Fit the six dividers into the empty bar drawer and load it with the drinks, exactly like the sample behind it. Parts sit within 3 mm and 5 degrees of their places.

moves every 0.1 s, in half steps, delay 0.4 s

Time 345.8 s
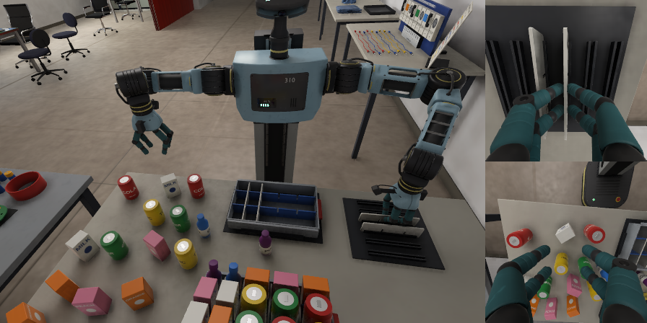C541 R421619408500600500600500492045t519470631i519531631m481531631r481469631e398591476 L606666366500600500517500599002t518508632i519490631m481491631r481510631e645590429

Lt500477486i500533478m500534477r500469479
Lr500470479
L499488503i500531479r500471480
L499470503
L489442505500494500500
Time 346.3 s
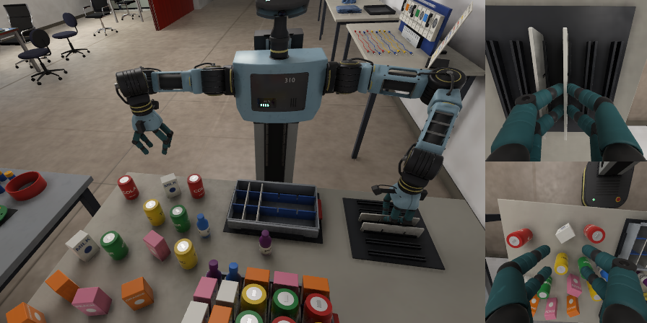C541 R421619408500600500600500492045t519470631i519531631m481531631r481469631e398591476 L606666366500600500517500599000t518506631i519492631m481493631r481506630e645590429

L472416509500484500500e497472499
L436412515501466497500e487468480
L395434522501446497500
L362462530502428496500
L345484533502420499500
L340494537502416499500
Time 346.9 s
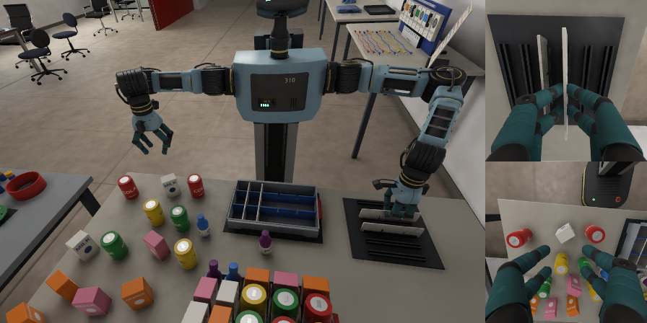C541 R421619408500600500600500492045t519470631i519531631m481531631r481469631e398591476 L604658366500600500514500599000t518506630i519492631m481493631r481506630e645589430

L339498538502416499500e416474411
L339500538501416497500e405474412
L339500538499416498500e391474416
L339500538499416498500
L339500538499416498500
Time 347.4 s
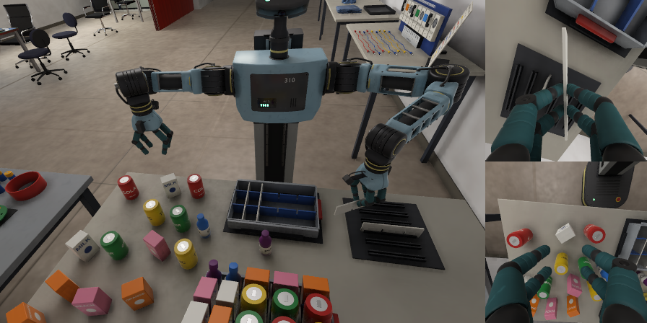C541 R421619408500600500600500492045t519470631i519531631m481531631r481469631e398591476 L578649372502600501467500595000t518506630i519492631m481493631r481506630e637583418

L343500537499418498500
L351500535497422499500
L374502529497434499500t500479488i500531478
L405508523497452499500
L442510516498470501500
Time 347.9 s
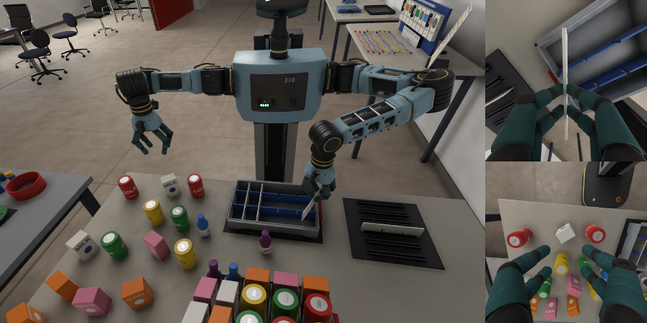C541 R421619408500600500600500492045t519470631i519531631m481531631r481469631e398591476 L545649379504600502419502559000t518506630i519492631m481493631r481506630e614578400

L472508509
L491502504499494503500
hold
hold
hold
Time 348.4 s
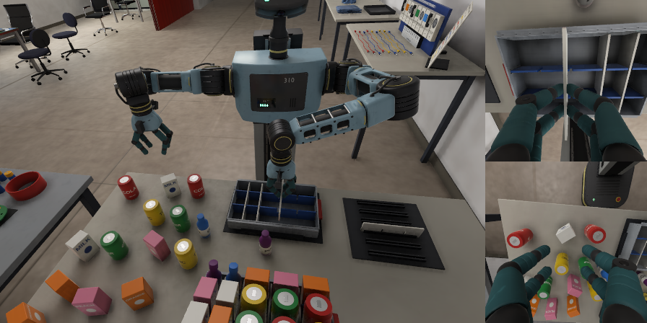C541 R420620408500600500600500492045t519470631i519531631m481531631r481469631e398591476 L520650384505600503402505520000t518506630i519492631m481493631r481506630e591578394

L503502501501502502500
L504504502
L504510502503502501500
L503512501e494504499
L501512497e492504498
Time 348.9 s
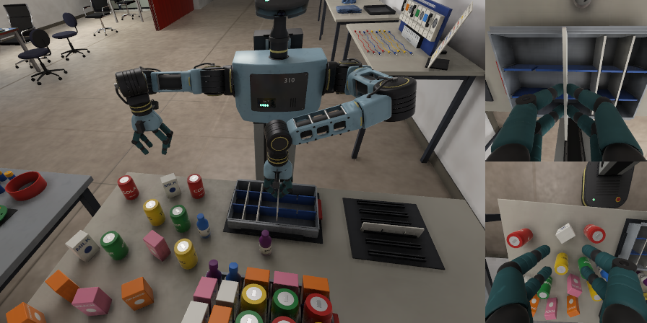C541 R421619408500600500600500492045t519470631i519531631m481531631r481469631e398591476 L519651385504600503402504517000t518506630i519492631m481493631r481506630e590579393

L501508494e493498500
L502506496498500501500e497502499
L502506499496500500500e497502499
L502512503494500502500e497502499
L503518505494500502500
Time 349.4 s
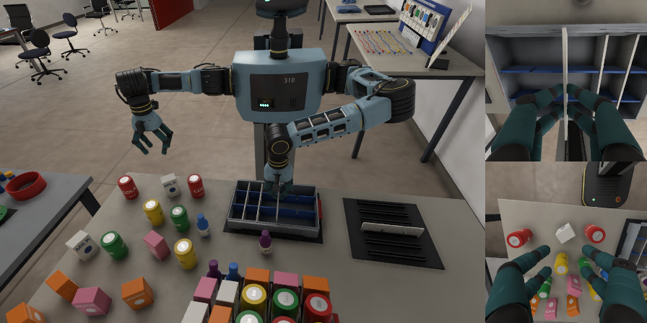C541 R421619408500600500600500492045t519470631i519531631m481531631r481469631e398591476 L519653384504600505402503518000t518506630i519492631m481493631r481506630e590579393

L503526505494500502500
L503530505494500502500
L503530505
L502528503
L502530503
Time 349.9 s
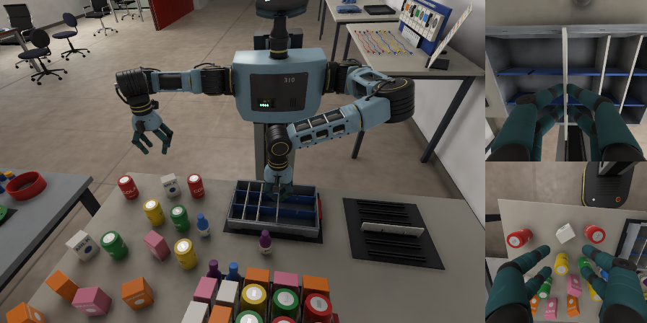C541 R421619408500600500600500492045t519470631i519531631m481531631r481469631e398591476 L519655384504600502402503518000t518506630i519492631m481493631r481506630e590580393

L501532502
L501528502
L501520502
hold
L501504502
